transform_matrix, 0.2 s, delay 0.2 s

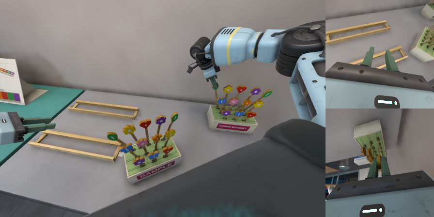R 491 -476 238, -25 -48 -84, 87 -49 2, 9. L 531 276 217, 43 -69 -59, -87 -48 -8, 32. Base. Head -21 43. Camera 97 -30 575, 68 -26 -69, -36 -93 0
right matrix: 0.422 0.871 -0.251 0.491 0.727 -0.490 -0.481 -0.476 -0.542 0.021 -0.840 0.238; gripper: 0.009
left matrix: 0.228 -0.875 0.427 0.531 -0.548 -0.478 -0.686 0.276 0.804 -0.078 -0.589 0.217; gripper: 0.032
base: 0.000 0.000 0.000
head: -0.371 0.759

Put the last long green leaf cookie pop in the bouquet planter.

right matrix: 0.423 0.871 -0.250 0.490 0.727 -0.491 -0.480 -0.480 -0.541 0.021 -0.841 0.228
left matrix: 0.228 -0.875 0.428 0.531 -0.548 -0.478 -0.686 0.276 0.804 -0.078 -0.589 0.217
